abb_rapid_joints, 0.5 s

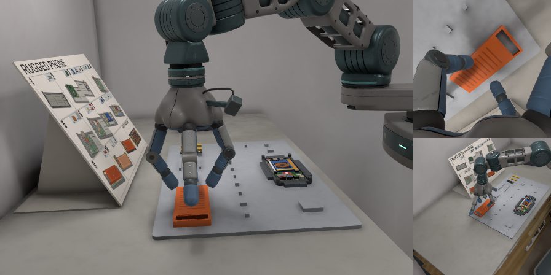R joints 13 -55 55 52 0 73 35, 608 310 58, 0 0 -100, 99 11 0, 46, tips 0 -32 158, 124 0 138, 0 32 157, -124 0 138. Torso joints 538. Camera 524 933 286, 9 -97 -24, -100 -8 -4
MoveAbsJ [13.2,-55.2,55.0,52.2,0.1,72.8,35.4], vmax, fine, tool0;
g_MoveTo 45.7;
Set_thumb [0.0,-32.2,157.7];
Set_index [123.9,0.0,137.6];
Set_middle [0.0,32.5,157.3];
Set_ring [-124.2,0.0,137.8];
Set_torso [537.5];

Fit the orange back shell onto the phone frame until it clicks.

MoveAbsJ [13.6,-55.8,56.5,53.3,0.1,70.2,36.0], vmax, fine, tool0;
Set_thumb [0.0,-32.3,157.6];
Set_index [124.0,0.0,137.6];
Set_middle [0.0,32.6,157.2];
Set_ring [-124.3,0.0,137.7];
